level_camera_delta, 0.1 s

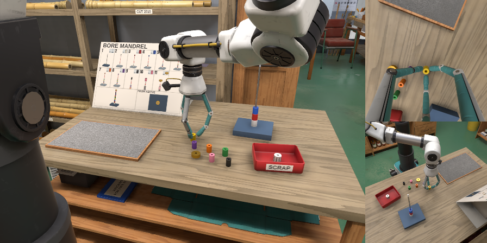R 25 422 782, 0 100 0, 46 0 89, 21, tips 0 -17 199, 14 9 200, -15 9 199. Camera 1210, -1 43 90, 100 2 0

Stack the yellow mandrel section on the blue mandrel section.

R500504499500500500492t500503500i497498500m502499500
